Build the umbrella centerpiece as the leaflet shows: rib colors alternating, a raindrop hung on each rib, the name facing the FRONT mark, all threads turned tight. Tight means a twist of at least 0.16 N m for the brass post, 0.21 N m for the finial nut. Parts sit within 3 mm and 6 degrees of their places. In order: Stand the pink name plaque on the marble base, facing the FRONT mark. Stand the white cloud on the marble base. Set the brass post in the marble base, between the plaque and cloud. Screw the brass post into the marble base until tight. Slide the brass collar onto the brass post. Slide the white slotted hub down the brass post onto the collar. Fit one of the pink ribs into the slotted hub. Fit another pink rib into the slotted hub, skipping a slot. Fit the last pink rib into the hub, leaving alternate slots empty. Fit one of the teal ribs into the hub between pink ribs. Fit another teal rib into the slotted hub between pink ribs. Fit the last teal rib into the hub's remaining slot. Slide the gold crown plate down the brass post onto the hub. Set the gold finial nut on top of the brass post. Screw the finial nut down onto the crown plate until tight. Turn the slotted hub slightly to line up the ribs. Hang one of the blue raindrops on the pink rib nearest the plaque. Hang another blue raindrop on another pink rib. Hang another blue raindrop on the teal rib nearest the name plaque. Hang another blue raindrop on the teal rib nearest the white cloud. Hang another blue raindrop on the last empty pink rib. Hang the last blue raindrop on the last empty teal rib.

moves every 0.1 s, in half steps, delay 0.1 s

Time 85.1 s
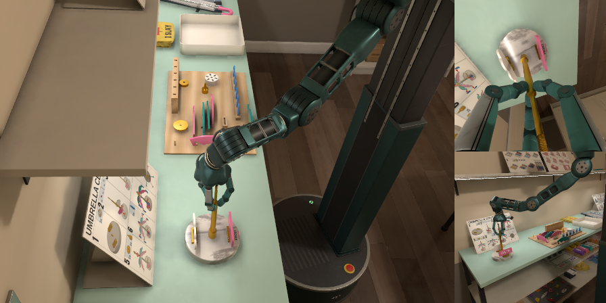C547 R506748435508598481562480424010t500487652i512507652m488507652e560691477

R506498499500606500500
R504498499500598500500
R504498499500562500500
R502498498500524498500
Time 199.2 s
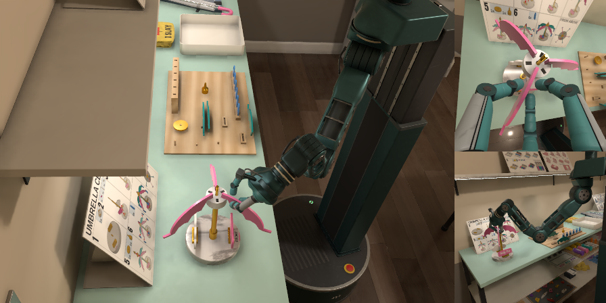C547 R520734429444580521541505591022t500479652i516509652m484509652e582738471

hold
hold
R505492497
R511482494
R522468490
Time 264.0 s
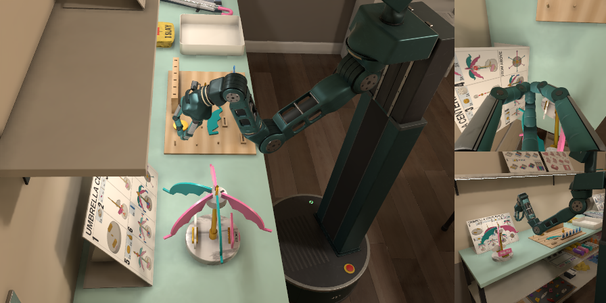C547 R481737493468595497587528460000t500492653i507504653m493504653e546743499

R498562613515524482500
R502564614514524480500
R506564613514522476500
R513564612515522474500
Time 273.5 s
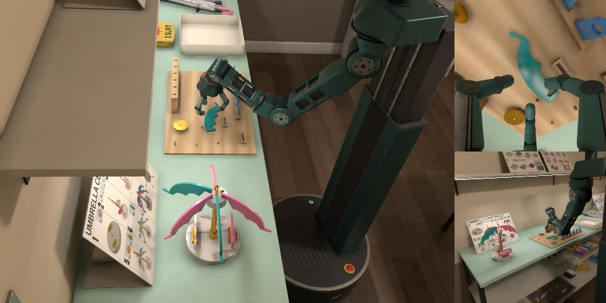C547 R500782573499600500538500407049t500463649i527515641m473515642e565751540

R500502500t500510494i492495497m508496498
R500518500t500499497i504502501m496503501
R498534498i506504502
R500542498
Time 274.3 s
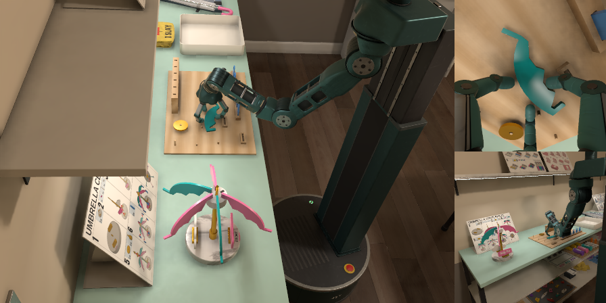C547 R499791573499600500538500407057t500463643i532518643m468518643e567753540

R500506500
hold
hold
R500506500t500504496i496498494m504498494
Rt500505494
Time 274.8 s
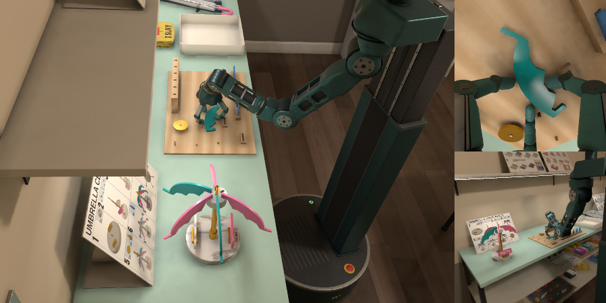C547 R499792573499600500537500407057t500463643i532518643m468518643e567753540

R500508500i496498495m504498495
R500504500i496498498m504498498
R500504500i500500499m501499500
R500506500t500501500i501500500m499500500
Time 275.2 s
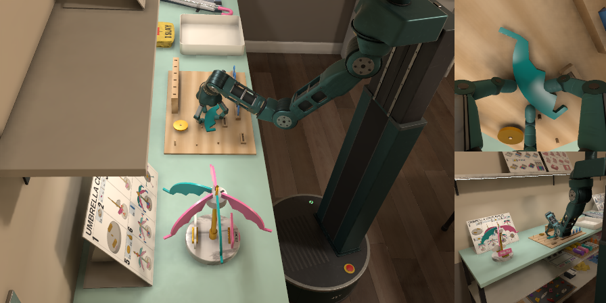C547 R499793573499600500537500407047t500468637i528516637m472516637e568753540

Rt500502500
Rt500503500
Rt500500501i497499499m502499499
Rt500501500i494497498m505497498
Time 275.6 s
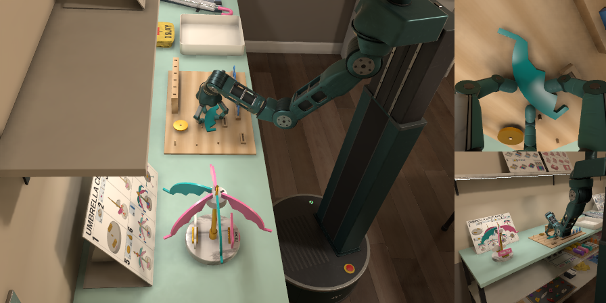C547 R499793573499600500537500407047t500469637i528516636m472516637e567753540

hold
Rt500504497i493496498m506496497
hold
hold
Rm505497498
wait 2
R502498498
R502490498
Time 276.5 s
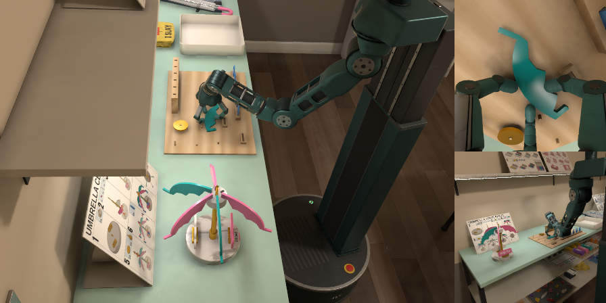C547 R499793573499600500537500407045t500470637i528516636m474515637e567753540

R500484500
R498480500
R500478500
R500476500
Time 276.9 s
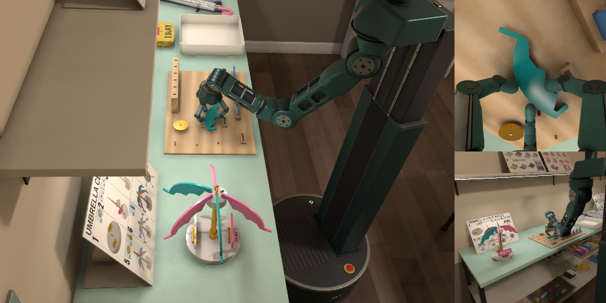C547 R499791573499600500538500407044t500471636i529517637m475515636e567753540

R500466500
R500456500
R500458500t500502499i492495496m504499498
R500466500m504499498
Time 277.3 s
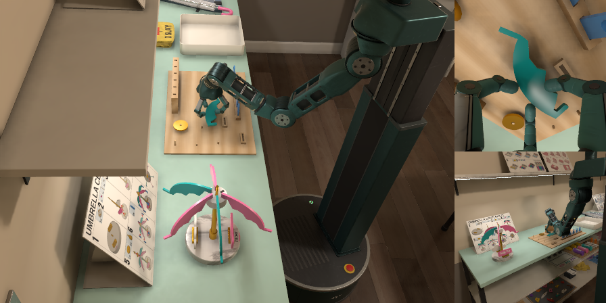C547 R499784573499600500537500407044t500471636i529517637m475515636e566752540

R500480500m504499498
Rm504499498
R500500500m504500498
Rm504500498
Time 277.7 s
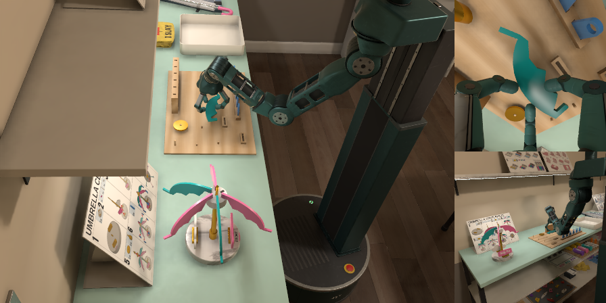C547 R499779573499600500537500407044t500471636i529517637m475515636e564751541

R500498500500502500500t500502500i491495496m504500499
R500494500499506508500m504500499
R498486502497512520500m504500499
R497478504492524535500m504500499
R495468503485534550500m504500499
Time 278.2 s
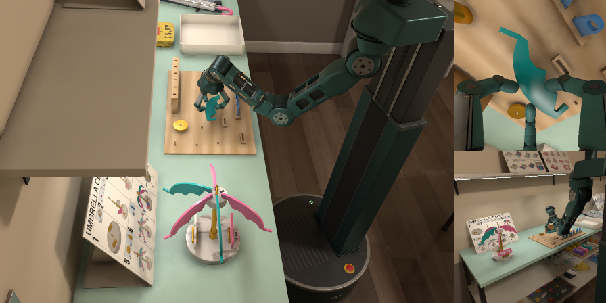C547 R499778573493600499534501406044t500471637i529517637m475515636e565751541

R493462505477544559500m504500499
R491460506470550564500m504500499
R489462506463554562500m504500499
R487464506459554560500m504500499
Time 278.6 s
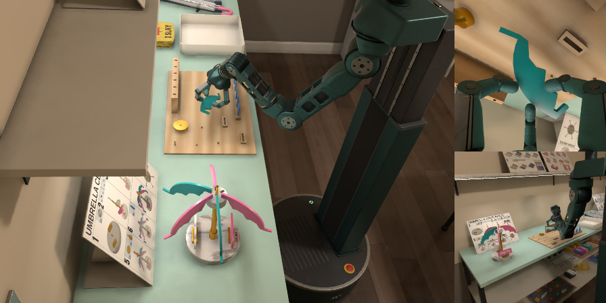C547 R496771574454588493505495400044t500471637i529517637m475515637e574757541

R483464505455554557500m504500499
R483466505452552554500i491494496m504500499
R483468505446552551500i491494496m504500499
R483472505443552549500i491494496m504501499
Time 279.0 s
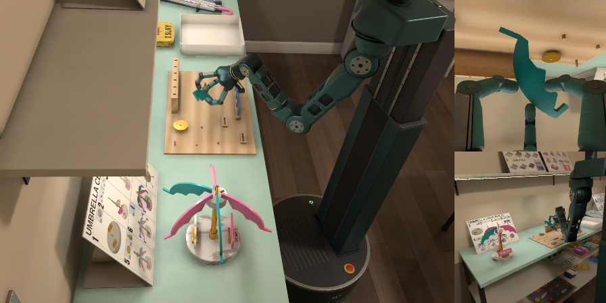C547 R492763575420560494477461411044t500471637i529517637m475515637e583761541

R481476505441550544500m504501498
R479478504440550542500m504501498
R479480502436550539500m504501498
R479484502432548539500i491494496m504501499
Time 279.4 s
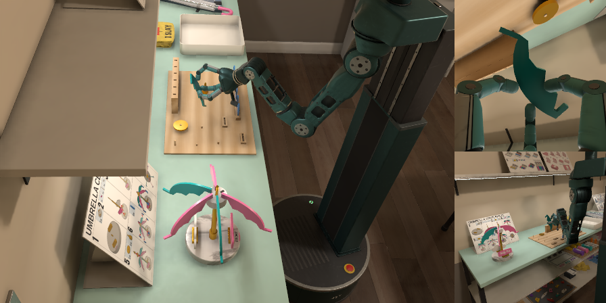C547 R488756576405531507470422446044t500471637i529517637m475515637e587762539

R477488502431548534500i491494496m504501499
R477490504429548532500i491494496m504500499
R477492504430548528500m504500499
R477496504428546526500m504500499
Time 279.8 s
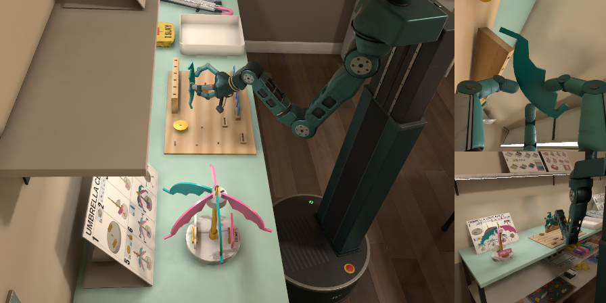C547 R483753577406516530483401498044t500471637i529516637m475515636e586762538

R477500502427546524500m504500499
R477502504425546519500m504500499
R477506504424546515500m504500499
R477506504425548513500m504500499
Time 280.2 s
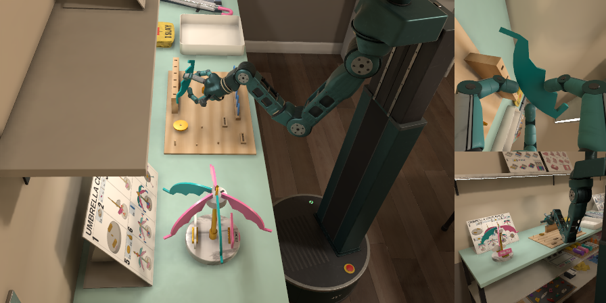C547 R479753578417522551507413549044t500471637i529516637m475515637e581760539

R479512504423548509500i491494495m504500498
R479514504422548506500i491494495m504500498
R479516506423548501500i491494495m504500498
R479518506423546497500m504500499
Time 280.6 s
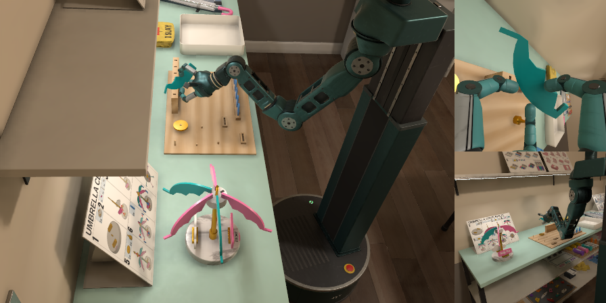C547 R475756580433547558535451580044t500471637i529516637m475515637e572756541

R478520508424546491500m504500499
R480524509425548487500m504500499
R478524508427548479500m504500499
R480524509432544472500m504500499
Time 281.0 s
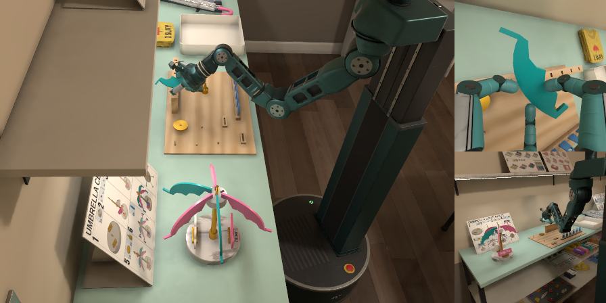C547 R471761581455578543561492579044t500471637i529516637m475515637e561747548

R482518509445534466500m504500499
R486516508460522464500m504500499
R489512504470512464500m504500499
R496506499479508470500i491494495m504500498
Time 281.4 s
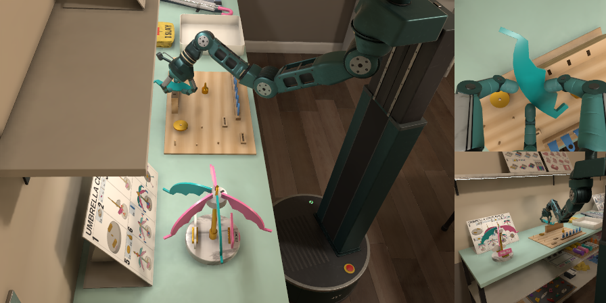C547 R468766582483597516579504561044t500471637i529516637m475515637e549730557

R505502497486504477500i491494495m504500498
Ri491494495m504500498
Rm504500499
Rm504500499
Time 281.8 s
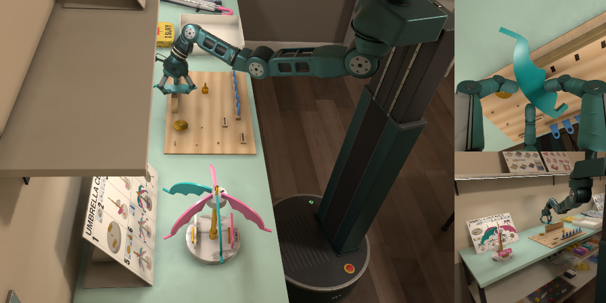C547 R468767581500600505582497558044t500471637i529516637m475515637e542716560

Rm504500499
R500502500m504500499
R500512500m504500499
R502524500i491494495m504500498
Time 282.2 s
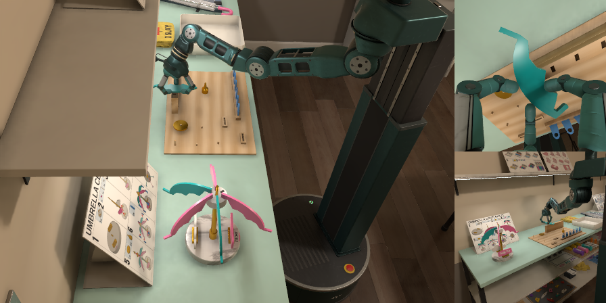C547 R468768581500600505581497558044t500471637i529516637m475515637e542716560

R502528500500500502500i491494495m504500498
R502524500i491494495m504500498
R500514500m504500499
Rm504500499
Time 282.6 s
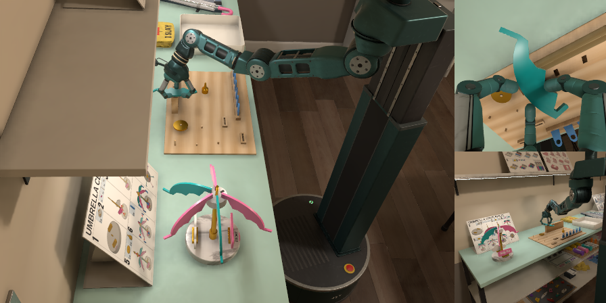C547 R468773581499600505581498558044t500471637i529516637m475515637e543718560

Ri491494496m504500499
Ri491494496m504500499
Rt500501499i494496497m503500499
Rt500501500i498499499m501500500
Rt500499500i500500501m499500500
Rt500498500i501501502m498501500
Rt500497500i502501504
Rt500497501i503502505m497502501
Rt500495505i506504509m494504507
Rt500494507i505503508m494504508
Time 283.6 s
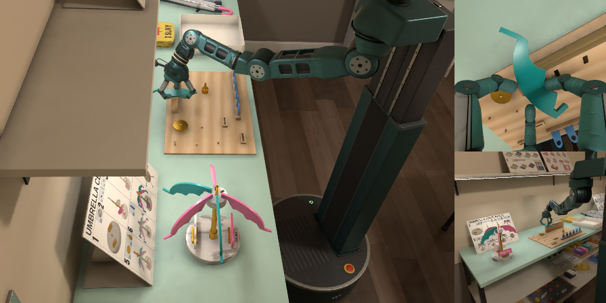C547 R468773581499600505582498558049t500468637i531518641m473516637e543718560

Ri506504508
Rt500498503i508504506
Ri509505505
Ri510506505
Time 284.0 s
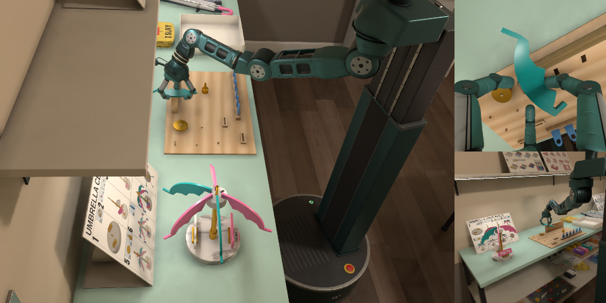C547 R468772581498600506582498558058t500462644i531518647m466519645e543718560

R501510504i511506505
R501502504t500499500i512507504
R501488504i512507504
R500460502i510506502
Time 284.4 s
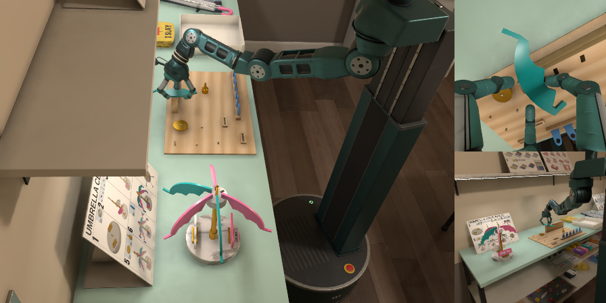C547 R468771581498600506581498558060t500462644i534520649m466519645e543718560

R500436502i502501499
R500434498500500500500i493496495
R503454496i491495493
R500476498
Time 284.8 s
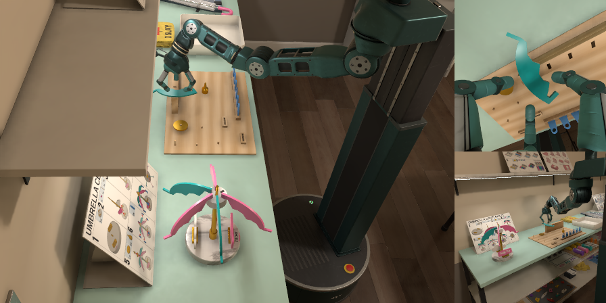C547 R468761582499600505582498558066t500462644i541523650m467519645e542716561

Ri497498497
hold
hold
Rt500499501
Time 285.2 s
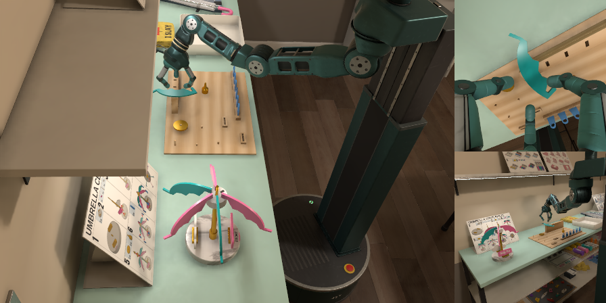C547 R468758581499600505582498558060t500462644i534519645m467519645e542715561

Rt500492505i506503504m494503504
Rt500477509i519511509m482510508
Rt500465509i531518509m472516509
Rt500464503i532518504m467519503
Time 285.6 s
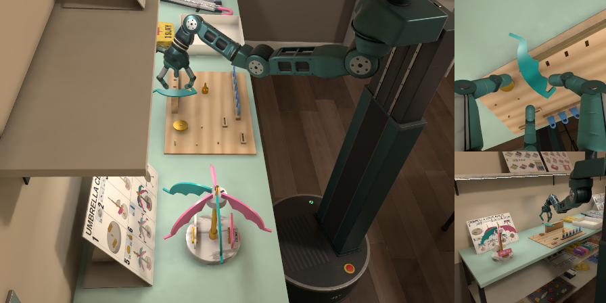C547 R468758581499600505581498558075t500453649i540523649m461523649e541714561

Ri523513499
Rt500488498m487508498
Rt500495499
Rt500497500
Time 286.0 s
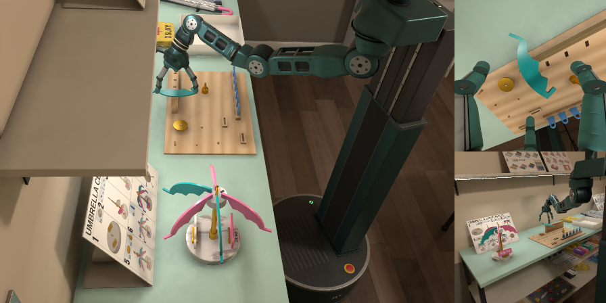C547 R468758581499600505581498558148t500417653i572541653m429541652e541714561

Rt500499500
R500500498t500506500i498499500m502499500
R503502496509496495500t500514500i493496500m507496500
R505506493518490491500i489494500m511494500
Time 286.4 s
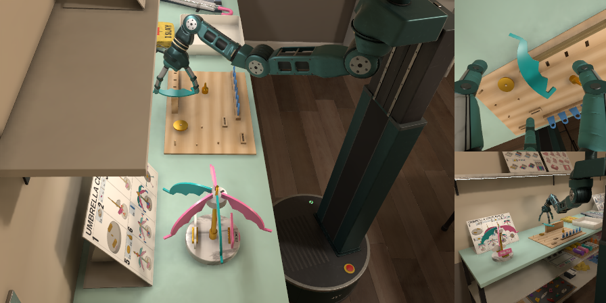C547 R468758581499600505582498558148t500416653i573542652m427542652e542715561

R509512485536480482500t500510500i490494500m510494500
R514520480554470473500t500506500i490494500m510494500
R517526475569462466500t500505500i490494500m510494500
R521528473576460463500t500504500i490494500m510494500
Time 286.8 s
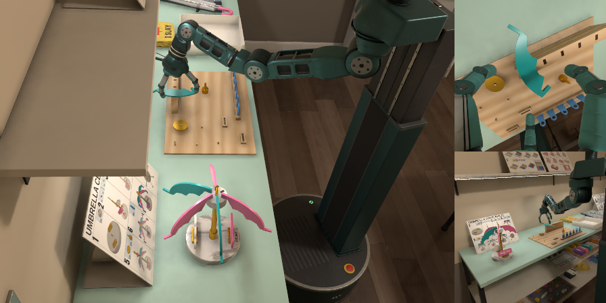C547 R470760580508595529572474565123t500430653i561535653m439535653e539716553

R523528474578458463500t500505500i490494500m510494500
R525528476578458463500t500507500i490494500m510494500
R526530478578456461500t500508500i490494500m510494500
R526532478578458461500t500509500i490494500m510494500
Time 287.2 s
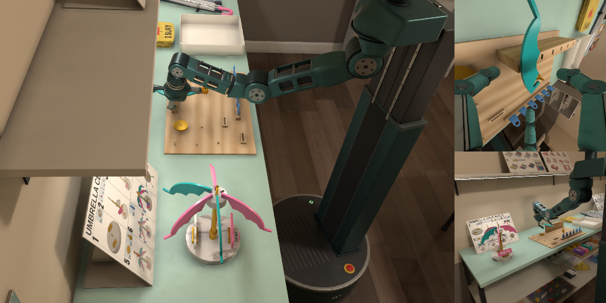C547 R475765576514564576541427554100t500437653i548528653m451528653e539725535

R526532480575460465500t500509500i490494500m510494500
R524528482569462467500t500509500i490494500m510494500
R519522487551472477500t500508500i489494500m510494500
R514514492533482484500t500510500i489494500m511494500
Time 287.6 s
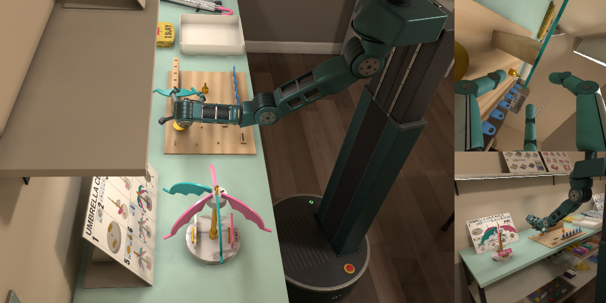C547 R480770573498515599508402515075t500448653i537521653m463521653e548737523

R507506497517490493500t500512500i489494500m511494500
Rt500512500i489494500m511494500
Rt500513500i489494500m511494500
Rt500513500i495497500m505497500
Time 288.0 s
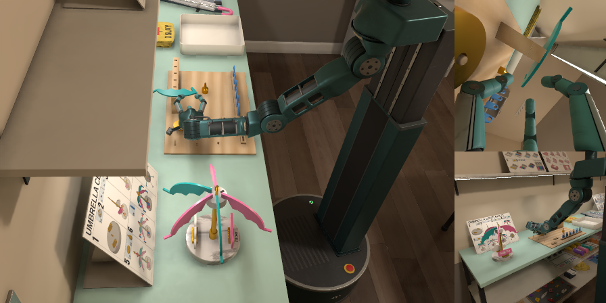C547 R481771572490500599500400500047t500461653i525514653m475514653e551741521

Rt500513500i495497500m505497500
Rt500512500
Rt500503499i493496498m507496498
Rt500502500i499499500m502499500
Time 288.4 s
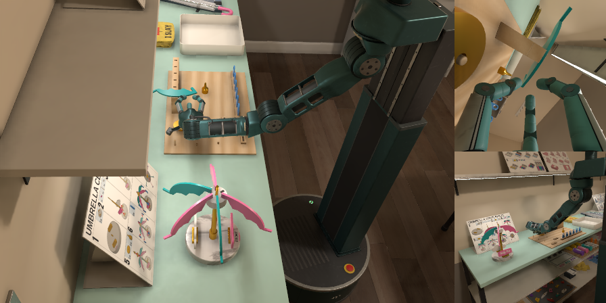C547 R481771572490500600500400500026t500476653i518510653m482510653e551741521

Rt500503500
hold
hold
hold
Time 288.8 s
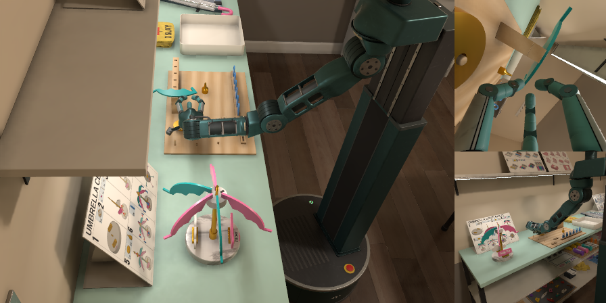C547 R481771572490500600500400500020t500480653i516509653m484509653e551741521

R498500522500502500500
R496500544
R496498548
R498500536
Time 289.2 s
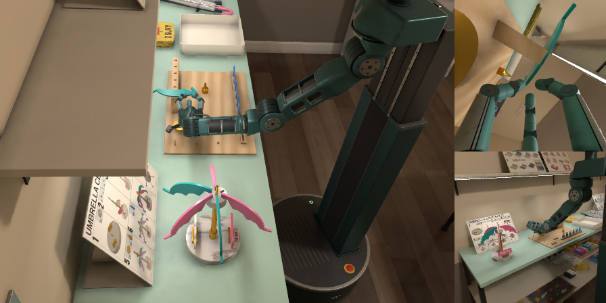C547 R481771576491500600501400500020t500481653i516509653m484509653e550740523

R497500526
R499500518
R500500510
hold
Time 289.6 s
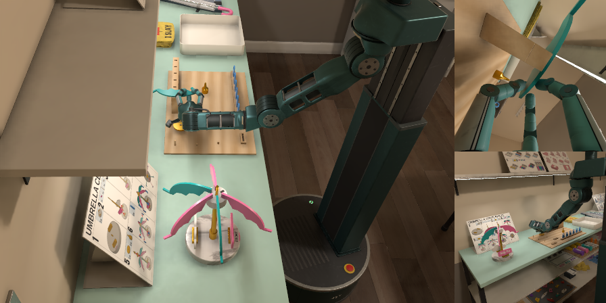C547 R480771582491500600500400500020t500481653i516509653m484509653e550740526

R500500502
hold
hold
hold
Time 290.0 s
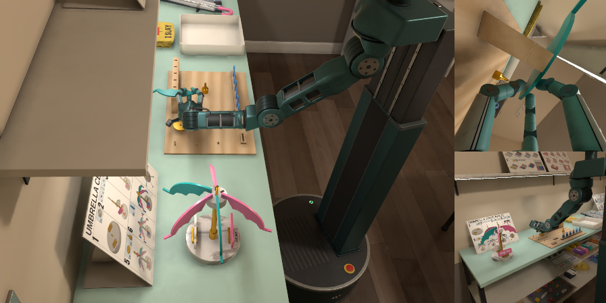C547 R480771583491500600500400500020t500481653i516509653m484509653e550740526

Rt500506500i495497500m505497500
hold
Rt500506500i495497500
Ri494497499m505497499
Rt500500499i495497499m506497499
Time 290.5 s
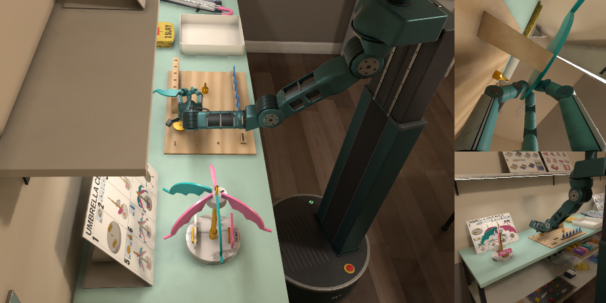C547 R480771583491500600500400500011t500486653i512507653m488507653e550740526

Rt500500499i499499499
Rm506497499
Rt500503499i499499499m502499499
Rt500509496i490494495m509495494
Rt500515493i483490490m516491489
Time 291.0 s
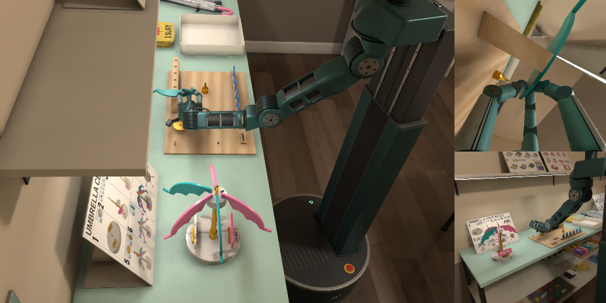C547 R480771583491500600500400500007t500485653i510506652m492505653e550740526

Rt500519490i479488486m521488484
Rt500519490i482489487m520489486
R500494500
R500484500
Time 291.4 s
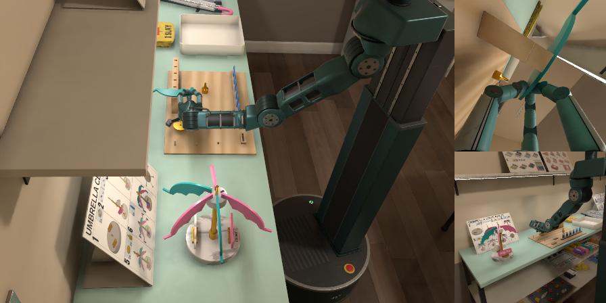C547 R480771583491500600501400500001t500486653i506503651m494503651e550740526

R500466500t500518490i482489487m519489486
R500448500
R500442500
R500454498
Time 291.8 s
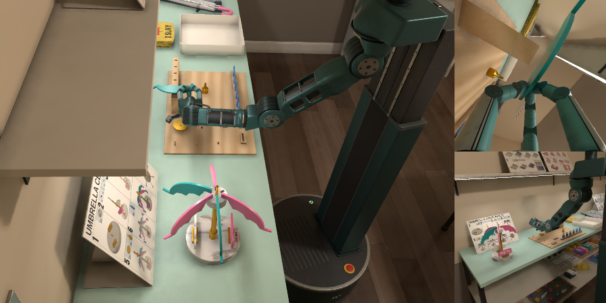C547 R480765583491500600500400500001t500486653i506503651m494503651e551741526

R500472498
R500488500
hold
hold
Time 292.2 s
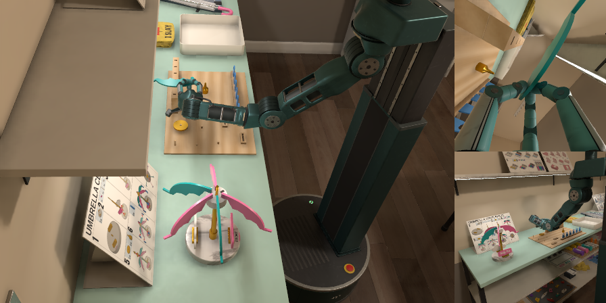C547 R480759583491500600500400500001t500486653i506503651m494503651e552741526

hold
R500496500
R500488500e498488500
R500476500e498476500
R500466500e498462500
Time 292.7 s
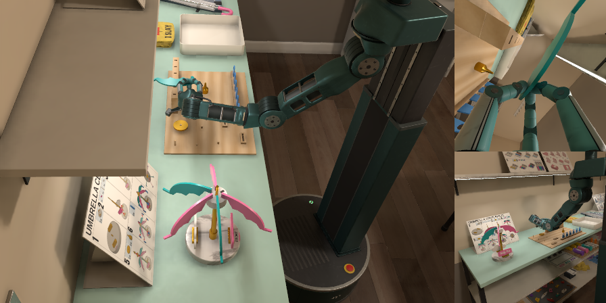C547 R480758583491500600500400500001t500486653i506503651m494503651e551741526

R502456498e500456500
R500446498e500452500
R500442500e498452500
R500448500e498452500
